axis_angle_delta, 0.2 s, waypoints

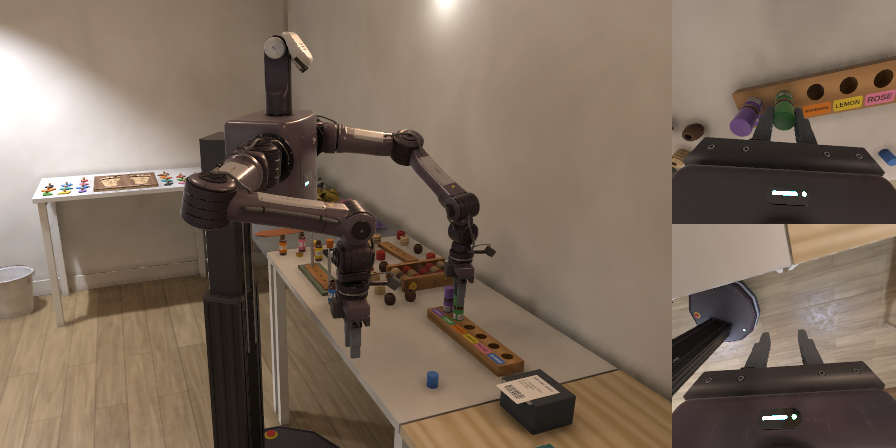R 335 -391 191, 0 0 -100, 43 -90 0, 40. L 551 120 93, 0 0 -100, 30 -95 0, 28. Base. Camera 549 -1466 809, -22 93 -30, 97 23 0

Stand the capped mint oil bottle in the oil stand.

right position: 0.0 0.0 0.0; rotation: -0.36 0.91 0.19 0.1
left position: -0.6 0.1 -1.2; rotation: 0.01 0.03 -1.00 27.2; gripper: 0.1
base: 0.0 0.0 0.0
